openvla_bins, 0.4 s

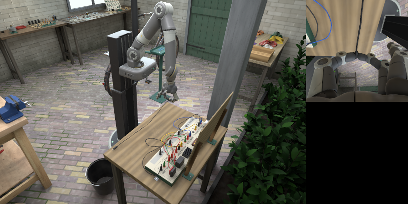R 128 -16 1566, 1 71 70, -81 -41 43, 4, tips 0 -17 158, 30 95 176, 0 11 161, -30 95 176. Base. Camera 1039, 1 -81 -59

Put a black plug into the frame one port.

155 149 88 72 101 147 0 128 128 128 128 128 128 128 128 128 128 127 128 128 128 128
